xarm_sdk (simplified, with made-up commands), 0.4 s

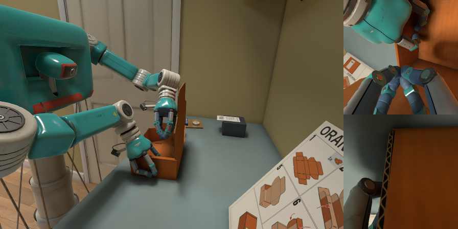R 466 -61 22, 50 -2 -87, 64 68 36, 11, tips 0 -11 122, 13 0 119, 0 13 121, -11 0 122. L 490 -8 130, 7 -64 -77, -64 56 -52, 3, tips 0 8 124, 6 0 125, 0 -8 124, -6 0 124. Base. Camera 605 -529 373, -16 94 -30, 98 18 2
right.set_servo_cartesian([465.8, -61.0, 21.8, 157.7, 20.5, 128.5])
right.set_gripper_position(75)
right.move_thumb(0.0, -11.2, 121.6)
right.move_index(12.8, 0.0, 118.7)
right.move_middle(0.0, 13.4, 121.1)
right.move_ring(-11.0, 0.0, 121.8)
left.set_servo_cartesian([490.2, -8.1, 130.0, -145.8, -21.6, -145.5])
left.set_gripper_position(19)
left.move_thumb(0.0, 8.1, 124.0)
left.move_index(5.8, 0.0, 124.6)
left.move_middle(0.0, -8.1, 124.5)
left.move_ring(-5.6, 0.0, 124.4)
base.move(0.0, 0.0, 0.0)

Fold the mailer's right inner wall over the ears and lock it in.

right.set_servo_cartesian([465.7, -61.1, 19.7, 157.1, 20.8, 128.5])
right.set_gripper_position(0)
right.move_thumb(0.0, 11.3, 105.4)
right.move_index(-11.6, 0.0, 100.4)
right.move_middle(0.0, -17.4, 96.8)
right.move_ring(21.4, 0.0, 94.9)
left.set_servo_cartesian([501.0, -43.2, 114.7, -148.3, -19.5, -144.3])
left.set_gripper_position(0)
left.move_thumb(0.0, 3.1, 121.0)
left.move_index(-2.7, 0.0, 120.1)
left.move_middle(0.0, -0.3, 120.7)
left.move_ring(2.9, 0.0, 119.8)
